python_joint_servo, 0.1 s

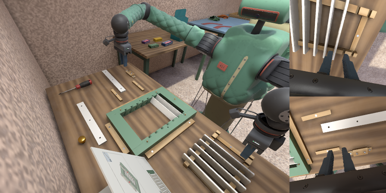R joints 123 59 -112 110 -72 91 -138, 703 -341 157, 0 1 -100, 10 -99 -1, 22. L joints 111 68 -98 129 100 -99 -24, 575 338 106, -1 10 -100, -100 -10 0, 26. Torso joints 464. Camera 990 320 532, -42 -62 -67, -84 54 3
right.servo_j([2.154, 1.032, -1.957, 1.923, -1.257, 1.580, -2.407])
right.gripper.move(0.022)
left.servo_j([1.934, 1.195, -1.706, 2.246, 1.754, -1.731, -0.425])
left.gripper.move(0.026)
torso.move(0.464)

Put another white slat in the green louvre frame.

left.servo_j([1.905, 1.179, -1.708, 2.248, 1.745, -1.689, -0.408])
left.gripper.move(0.023)
